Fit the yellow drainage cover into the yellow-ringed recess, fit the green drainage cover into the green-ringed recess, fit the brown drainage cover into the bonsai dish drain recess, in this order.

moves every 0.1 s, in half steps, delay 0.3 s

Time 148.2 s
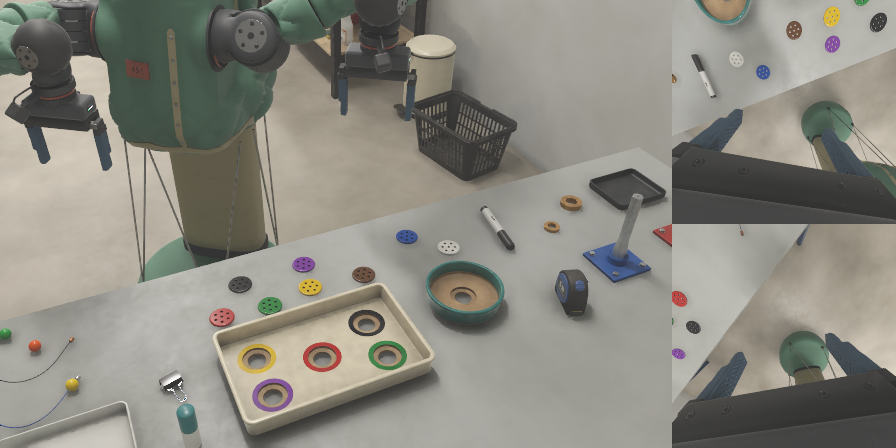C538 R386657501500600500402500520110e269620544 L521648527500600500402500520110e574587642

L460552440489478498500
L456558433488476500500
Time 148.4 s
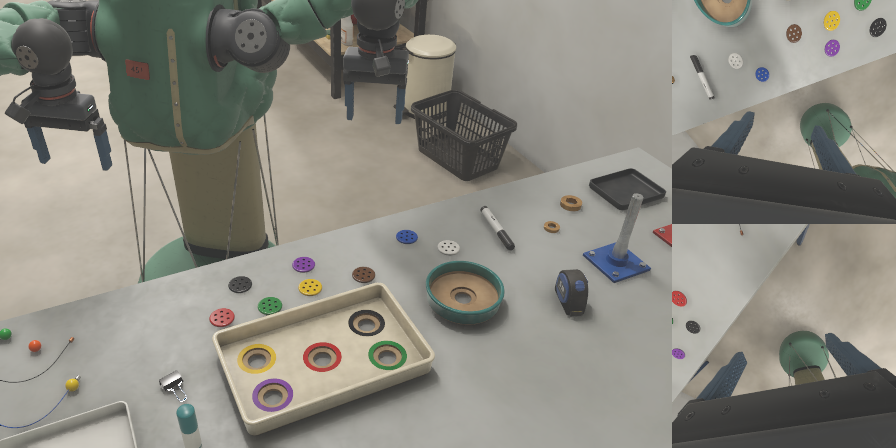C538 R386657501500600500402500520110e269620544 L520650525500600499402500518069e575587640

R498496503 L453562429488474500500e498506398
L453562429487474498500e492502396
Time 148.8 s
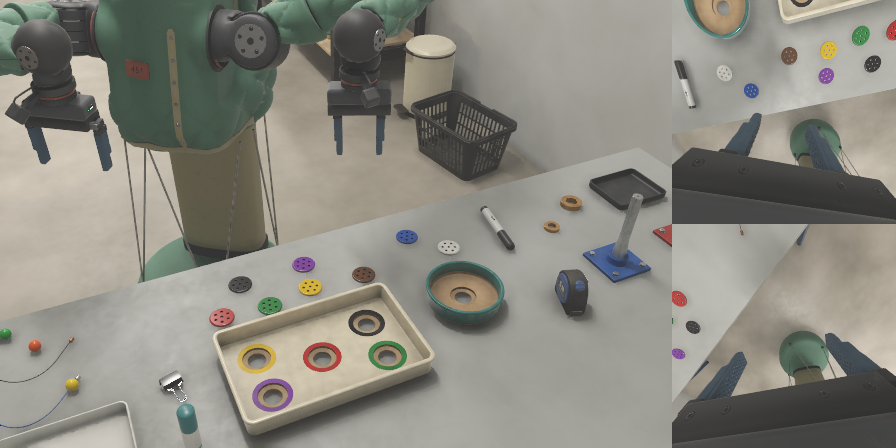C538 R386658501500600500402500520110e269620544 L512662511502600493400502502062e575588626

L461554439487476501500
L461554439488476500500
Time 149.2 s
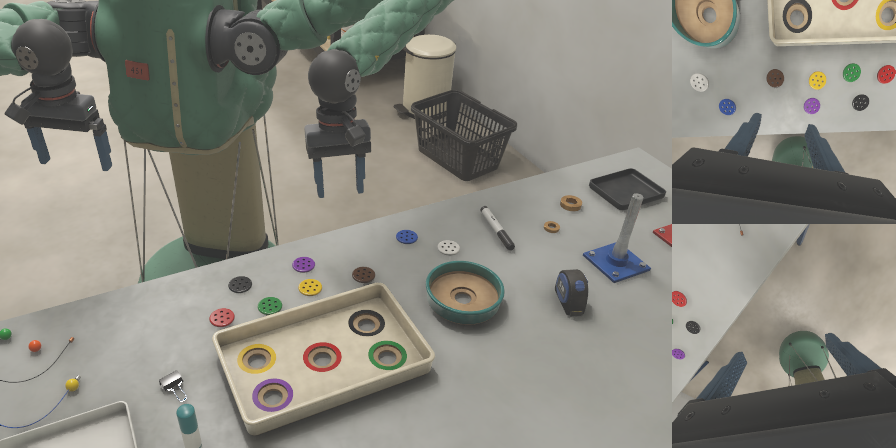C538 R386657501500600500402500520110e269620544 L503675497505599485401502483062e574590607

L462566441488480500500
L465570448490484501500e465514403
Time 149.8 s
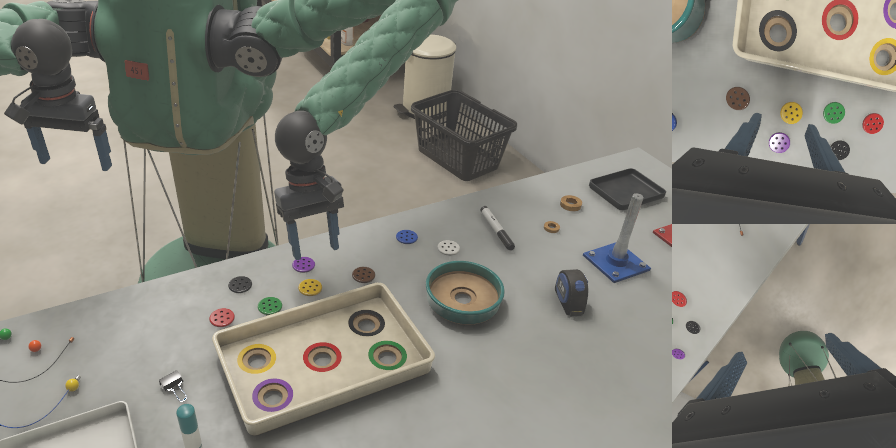C538 R386657501500600500402500520110e269620544 L492695479510597478407501463062e563587580

L496502499497500501500
hold
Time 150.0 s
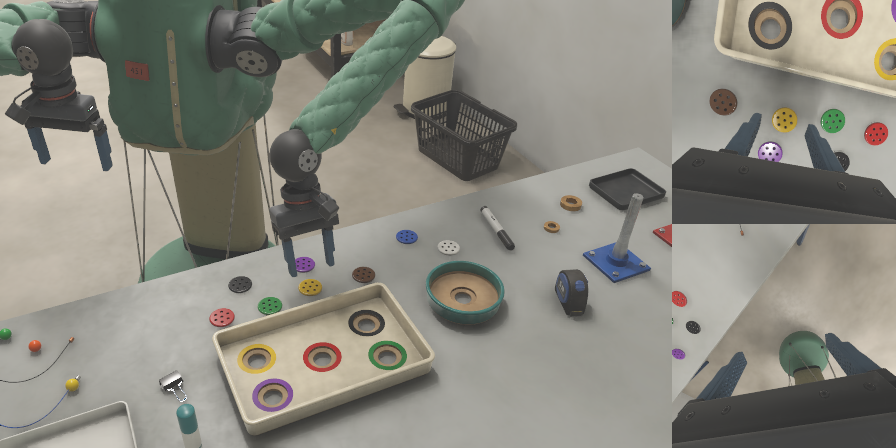C538 R386657501500600500402500520110e269620544 L491701476510597477408501461062e561589574

hold
hold
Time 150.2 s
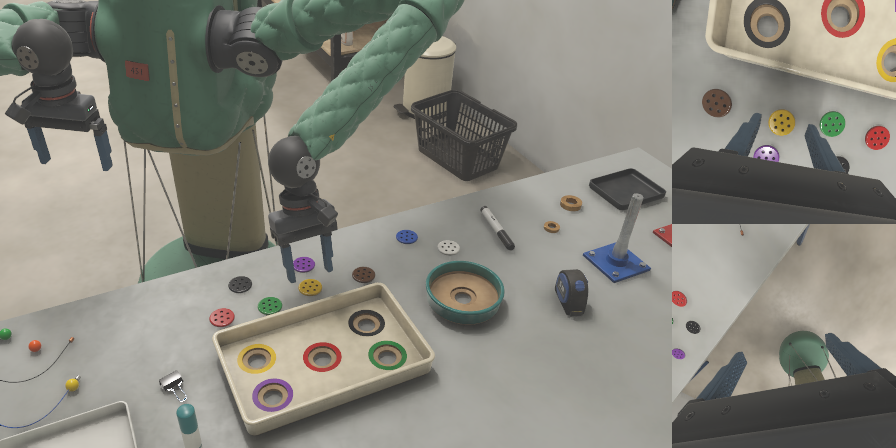C538 R386657501500600500402500520110e269620544 L490702475510597477408500460062e560589571

hold
L499496504
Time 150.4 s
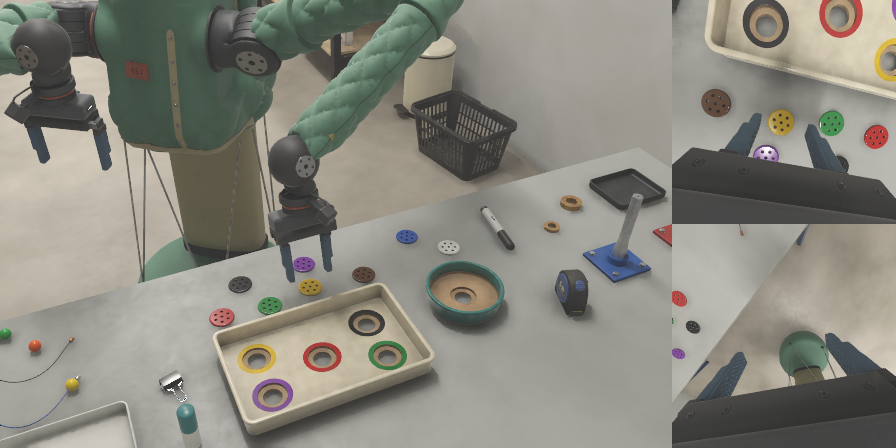C538 R386657501500600500402500520110e269620544 L490702475510597476408500461062e560589572

L501494506
hold
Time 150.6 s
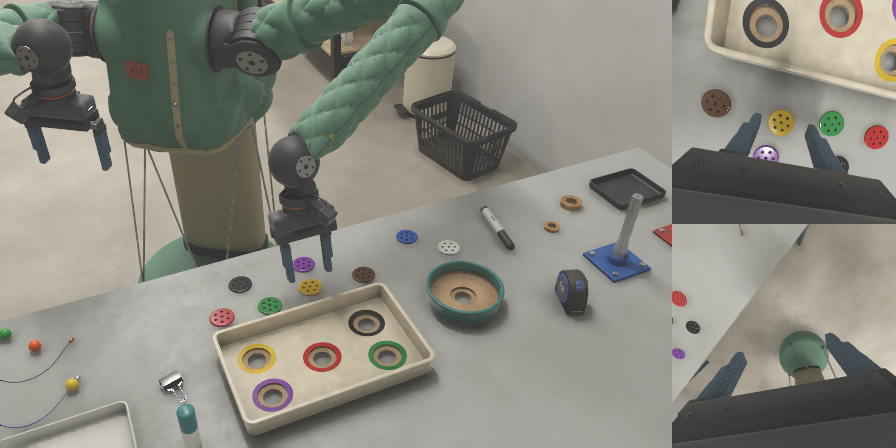C538 R386657501500600500402500520110e269620544 L490702475510597476408500461062e560589572

hold
L498496503
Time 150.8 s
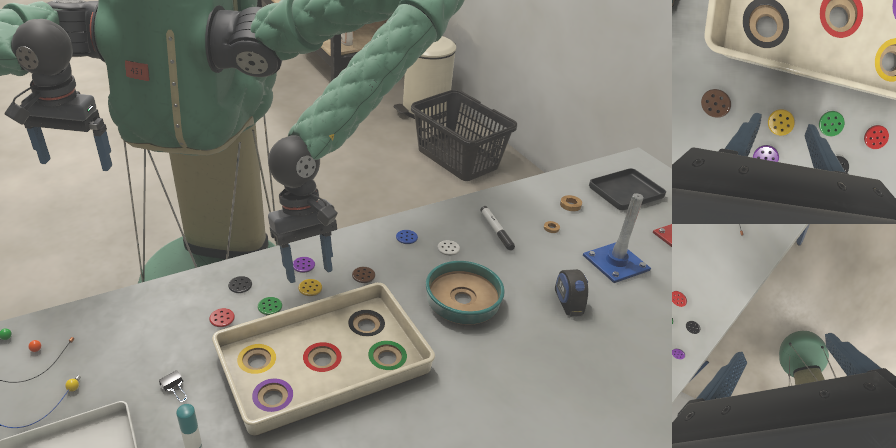C538 R386657501500600500402500520110e269620544 L490702475510597476408500461062e560589572

hold
L499500502
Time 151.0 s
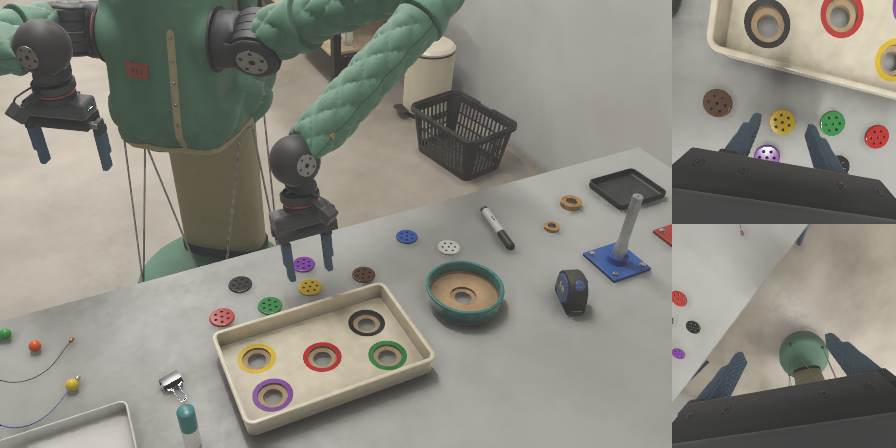C538 R386657501500600500402500520110e269620544 L490702476510597476408500461062e560589572

L499510502
L499522502
L499530502
L499530502
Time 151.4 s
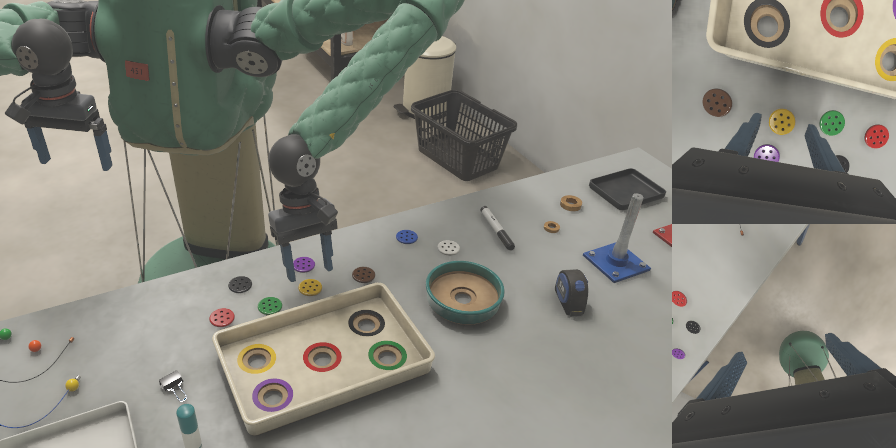C538 R386657501500600500402500520110e269620544 L490702476510597476408500461062e560589572

L499522502
L499512502
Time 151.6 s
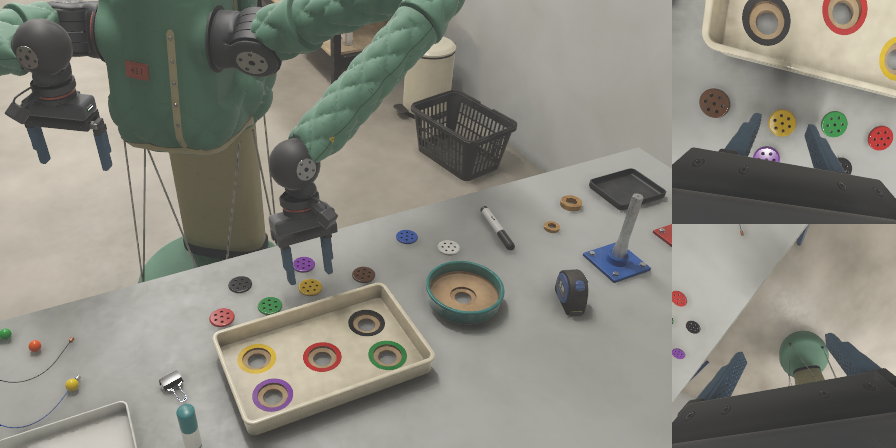C538 R386657501500600500402500520110e269620544 L490705476510597476408500461062e560590571

hold
hold
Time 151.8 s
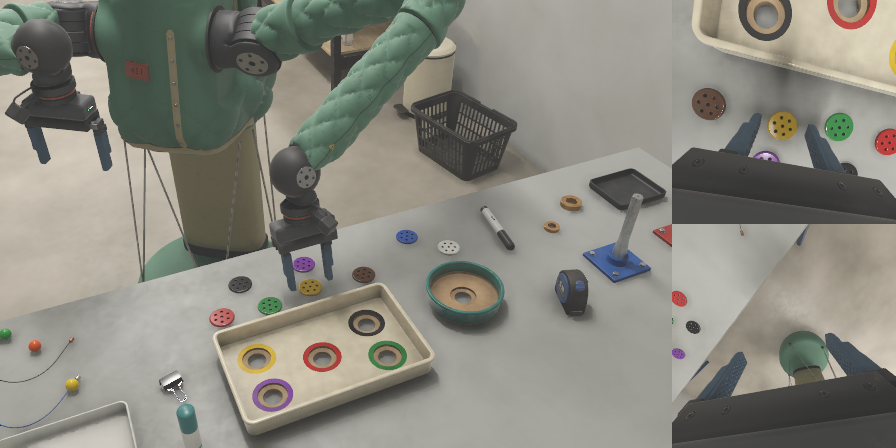C538 R386657501500600500402500520110e269620544 L490708475510597476408500461062e560591569

hold
hold
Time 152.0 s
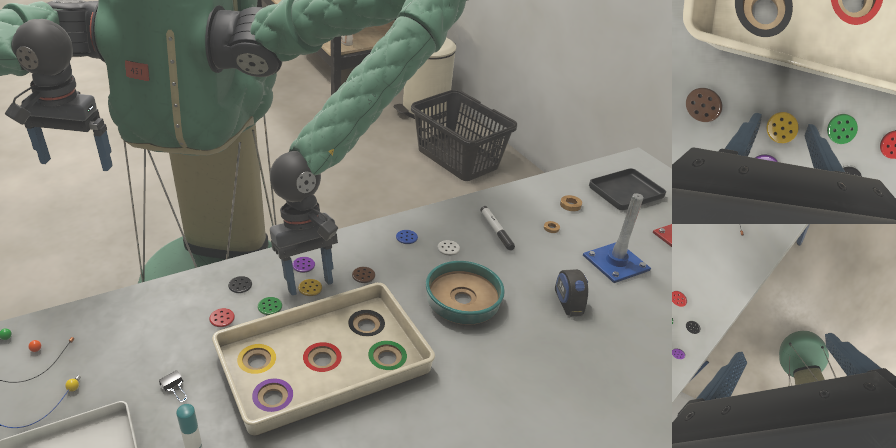C538 R386657501500600500402500520110e269620544 L490710475510597476408500461062e559592568

hold
L498496503
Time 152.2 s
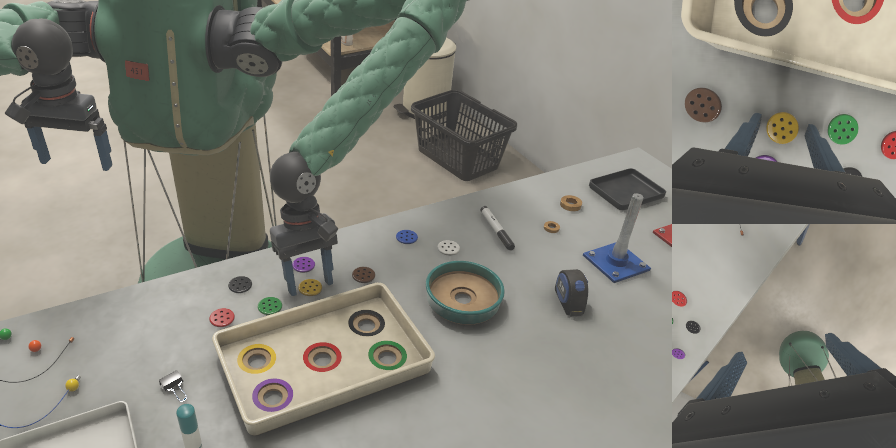C538 R386657501500600500402500520110e269620544 L490710475510597476408500461062e559592568

hold
hold
hold
L499496502
L499496502500500500478
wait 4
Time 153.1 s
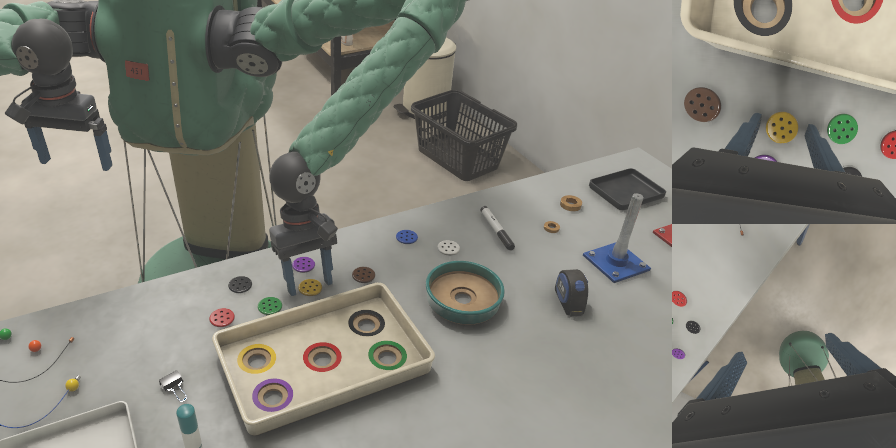C538 R386657501500600500402500520110e269620544 L490710475510597476408500461062e559592568

hold
L501502503
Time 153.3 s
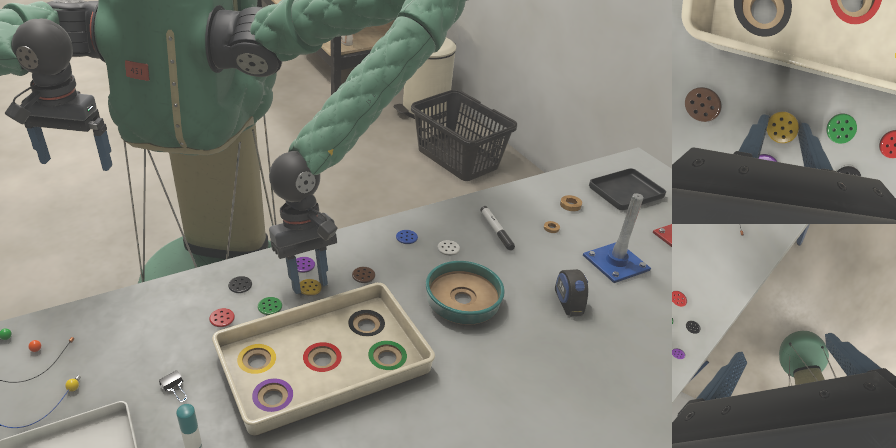C538 R386657501500600500402500520110e269620544 L490710475510597476408500461040e559592568

hold
hold
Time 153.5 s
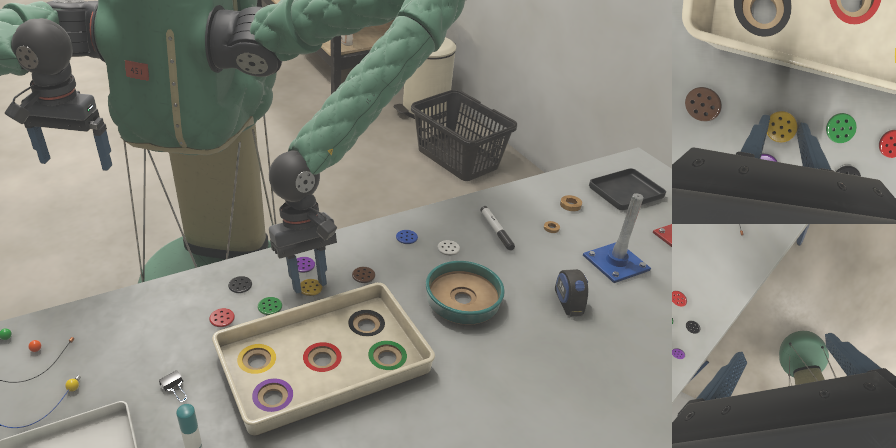C538 R386657501500600500402500520110e269620544 L490710475510597476408500461040e559592568

L499500502
L499492502
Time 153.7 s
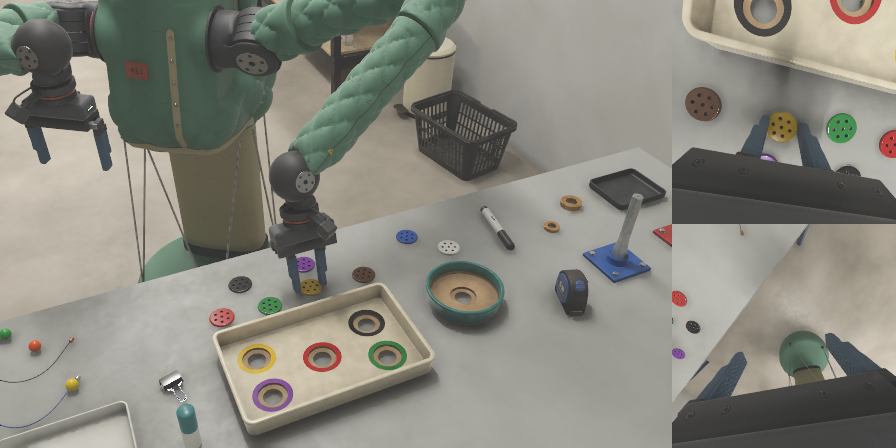C538 R386657501500600500402500520110e269620544 L490710475510597476408500461039e559592568

L498484503500500500522
L498482503
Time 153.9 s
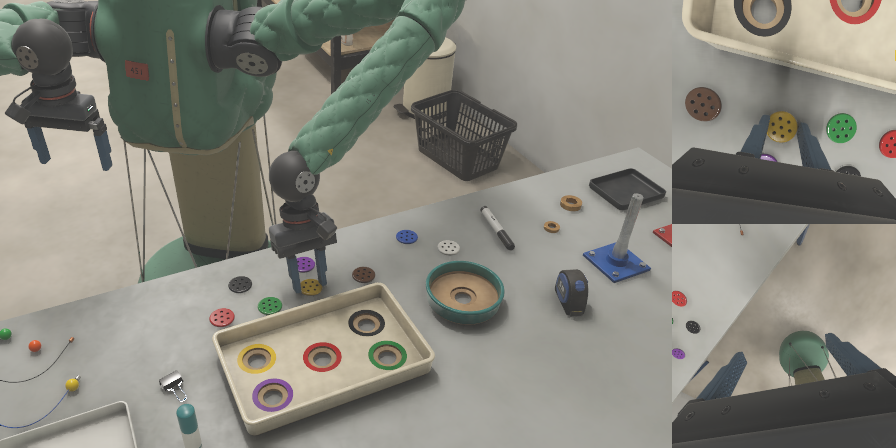C538 R386657501500600500402500520110e269620544 L490710475510597476408500461039e559592568

L498486503
L498494503
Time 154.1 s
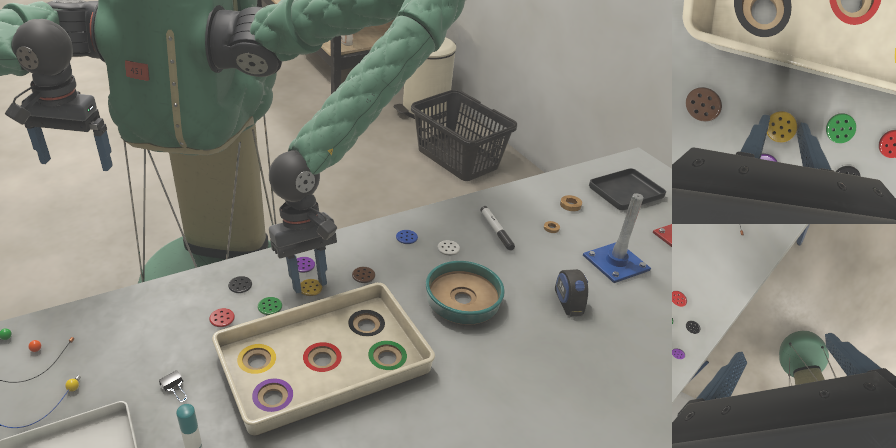C538 R386657501500600500402500520110e269620544 L490709475510597476408500461040e559591568

L499500502
L499506502
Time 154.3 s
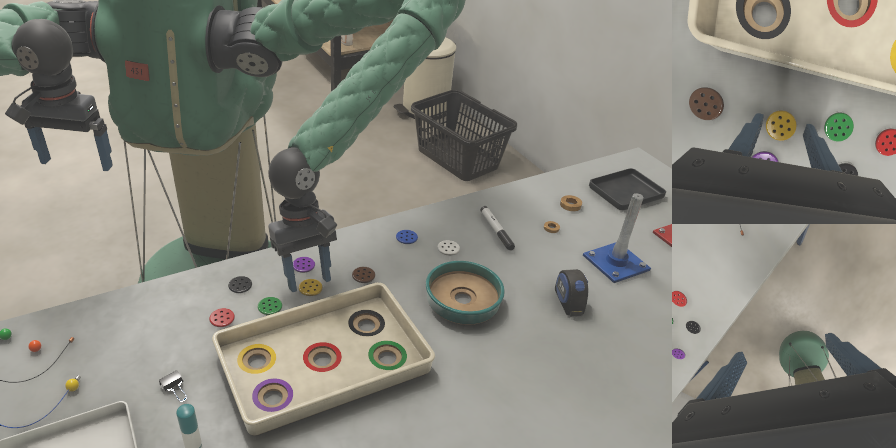C538 R386657501500600500402500520110e269620544 L490708475510597476408500461062e559591569

L499510502
L498508503
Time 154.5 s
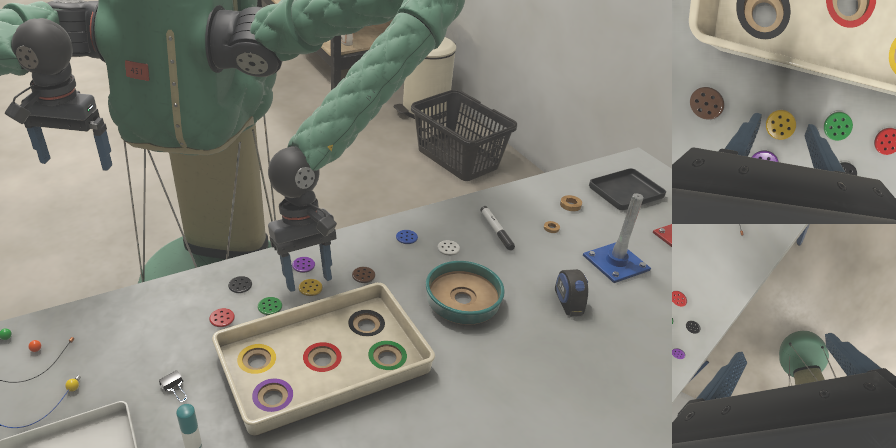C538 R386657501500600500402500520110e269620544 L489708476510597476408500461062e559591569

L498506503
hold
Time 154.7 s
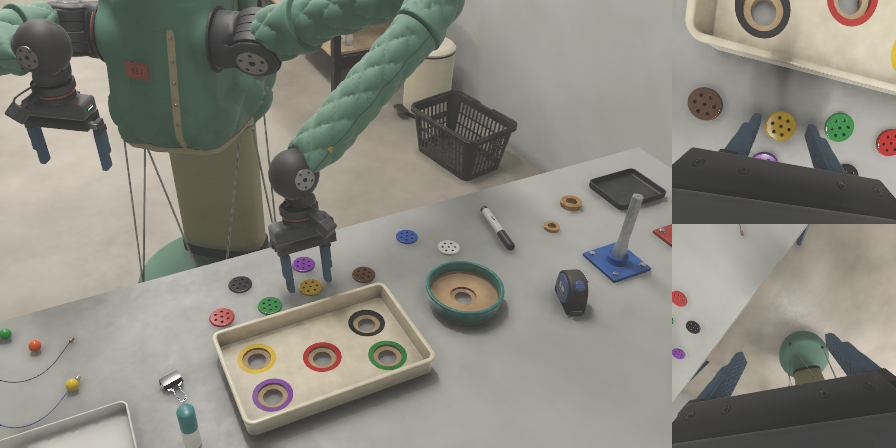C538 R386657501500600500402500520110e269620544 L489709475510597476408500461062e559591568

hold
hold
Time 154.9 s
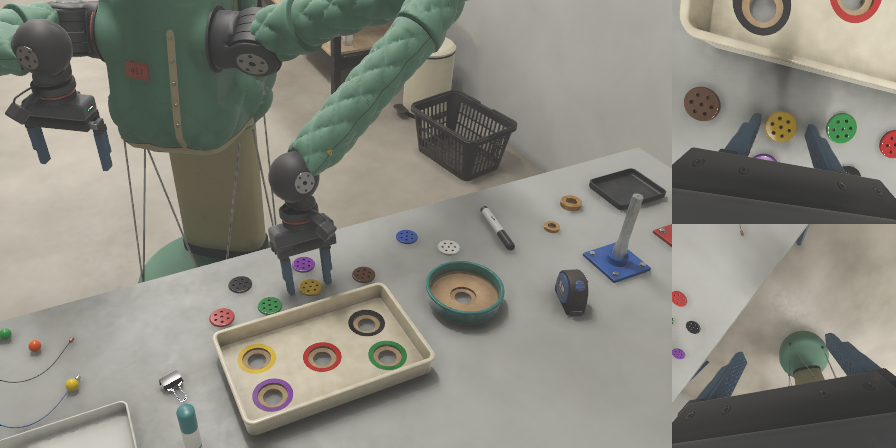C538 R386657501500600500402500520110e269620544 L489710475510597476408500461062e559591568

L503496502
L506496502500500500478
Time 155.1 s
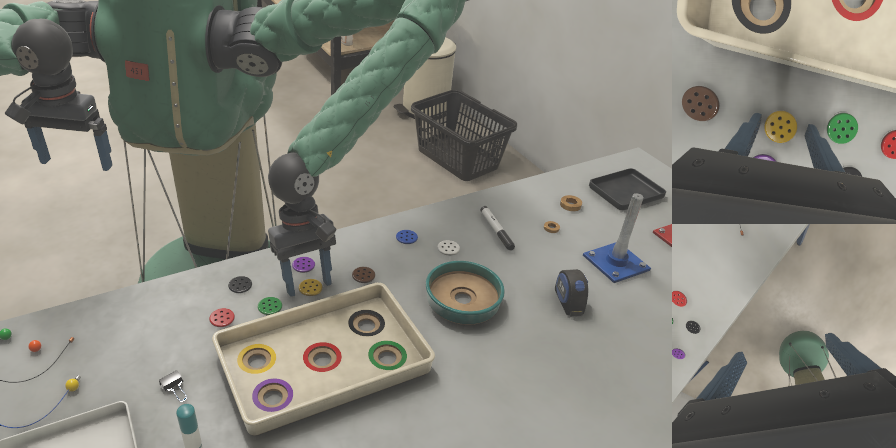C538 R386657501500600500402500520110e269620544 L489711475510597476408500461062e559592567

L506496502
hold
hold
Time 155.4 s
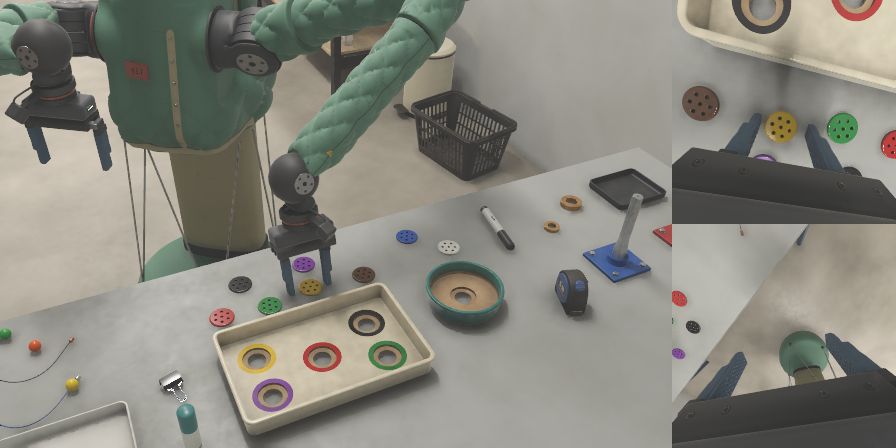C538 R386657501500600500402500520110e269620544 L490711475510597476408500461062e559592568

hold
hold
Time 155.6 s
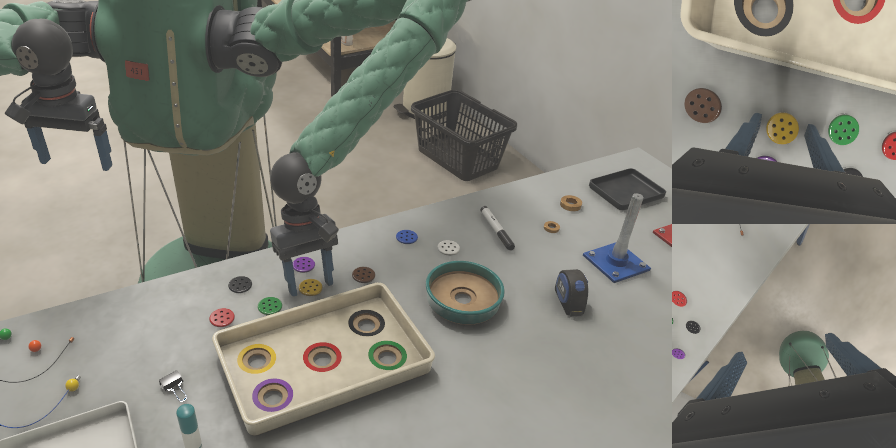C538 R386657501500600500402500520110e269620544 L490711475510597476408500461051e560592568

L499496502500500500495
hold
hold
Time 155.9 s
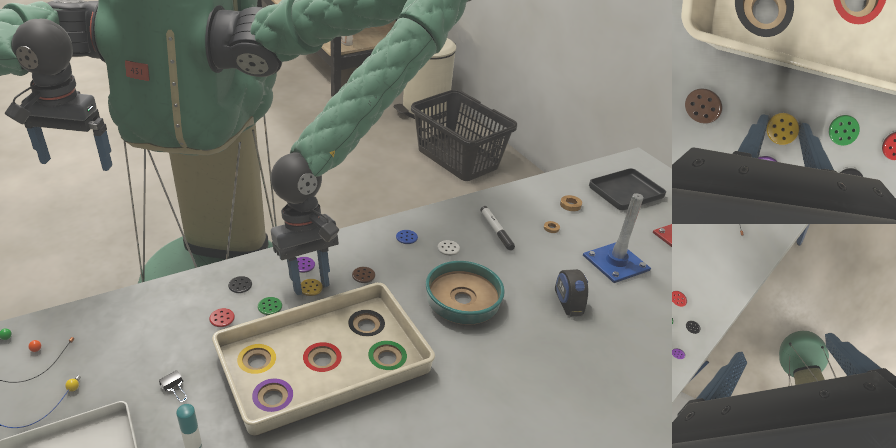C538 R386657501500600500402500520110e269620544 L490711475510597476408500461044e560592568

hold
L498480503
L497460501
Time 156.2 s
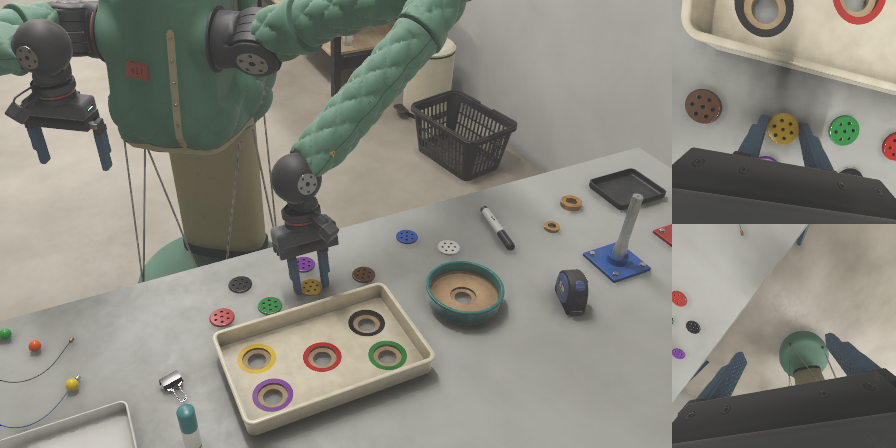C538 R386657501500600500402500520110e269620544 L490711475510597476408500461043e560592568

L494432491
L488416478
L474422449
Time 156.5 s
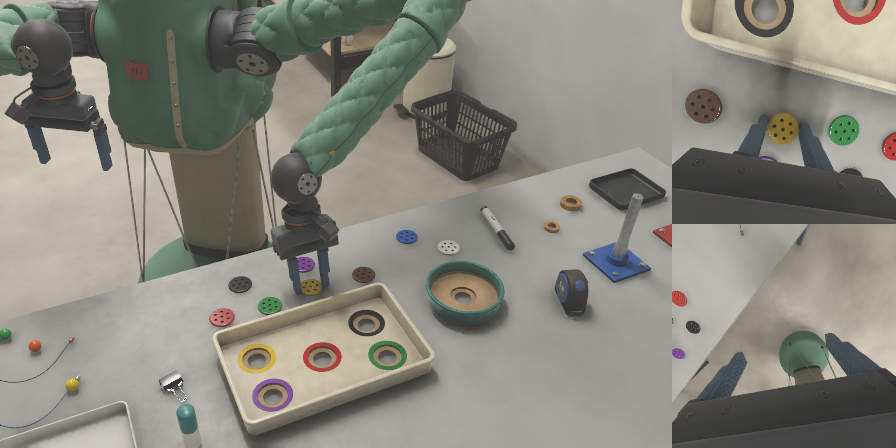C538 R386657501500600500402500520110e269620544 L490710475510597476408500461043e560592568

L461446424
L454472405
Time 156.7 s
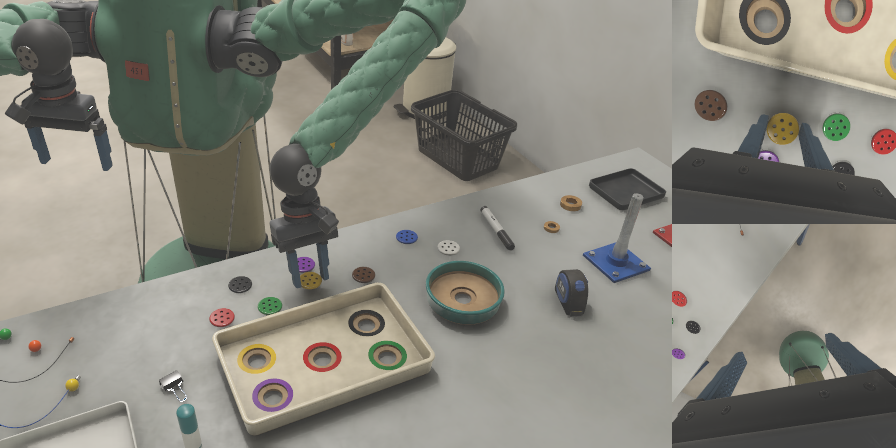C538 R386657501500600500402500520110e269620544 L490704474510597476408500461043e560590570

L452488399
L452496399
